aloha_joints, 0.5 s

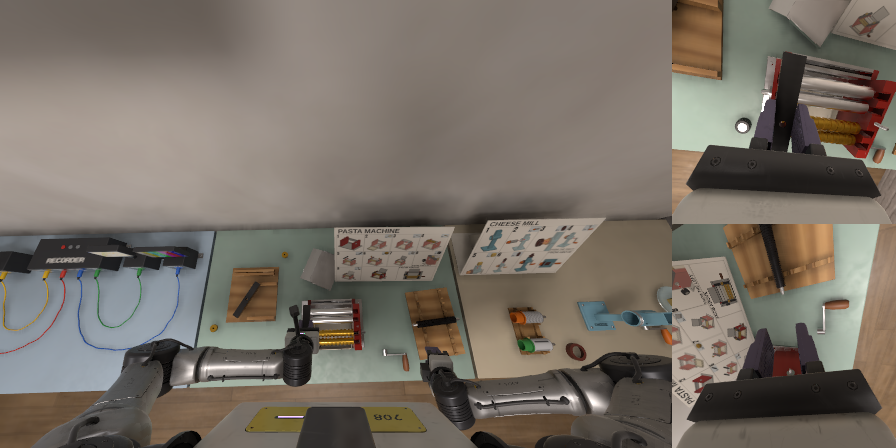R joints 17 61 -112 132 -20 -83 15, 87 -290 1105, 34 -16 -93, -94 -3 -34, 30. L joints 9 34 -91 119 -16 -87 -86, 166 98 1070, 41 2 -91, 3 -100 0, 23. Torso joints 752. Base. Head 0 69. Camera 216 0 1875, 36 0 -93, 0 -100 0
[0.164, 0.593, -1.595, 2.081, -0.273, -1.513, -1.504, 0.24, 0.294, 1.069, -1.954, 2.299, -0.355, -1.453, 0.269, 0.32, 0.752, 0.000, 0.000, 0.000, 0.002, 1.200]

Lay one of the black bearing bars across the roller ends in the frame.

[0.159, 0.595, -1.599, 2.021, -0.289, -1.460, -1.485, 0.00, 0.294, 1.069, -1.954, 2.299, -0.355, -1.453, 0.269, 0.32, 0.752, 0.000, 0.000, 0.000, 0.005, 1.200]
